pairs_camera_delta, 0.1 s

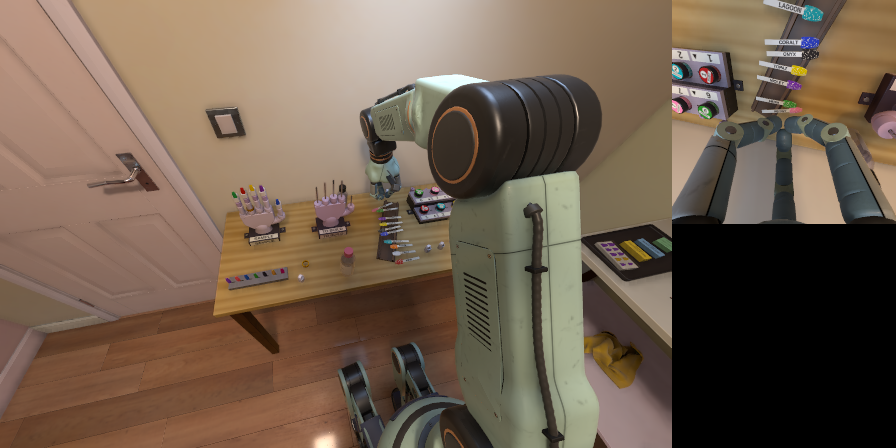R 151 -95 728, 20 56 81, -95 -9 30, 4, tips 0 -11 145, 8 5 145, -8 5 145. Base. Camera 1301, 0 -63 -77

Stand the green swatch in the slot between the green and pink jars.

position x=+10 y=-11 z=+26 rotation rx=-3.5 ry=-4.9 rz=-13.0 grip=+7 thumb thumb_x=+0 thumb_y=-3 thumb_z=+1 index index_x=+3 index_y=+2 index_z=+2 middle middle_x=-3 middle_y=+2 middle_z=+2 | base forward=+0 left=+0 turn_left=+0.0
